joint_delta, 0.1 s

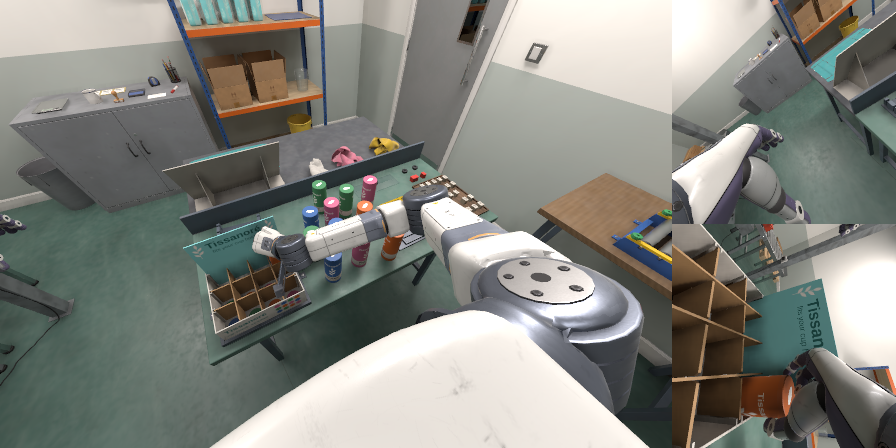R joints 56 36 -90 106 1 -60 39, 571 -92 142, 49 -32 -81, 68 72 13, 44, tips 15 6 124, 15 86 125, 6 44 67, -10 41 58, -22 41 53. L joints 85 51 -78 68 -107 61 -162, 713 396 350, 0 0 -100, -100 0 0, 96, tips 15 12 123, 21 -106 124, 4 -106 125, -13 -107 122, -28 -104 102. Torso joints 828. Base. Camera 116 -41 736, 55 -35 -76, -53 -85 0

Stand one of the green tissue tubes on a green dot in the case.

R506503503508508494495499t500502500i500501500m500500506r500500504l501499503
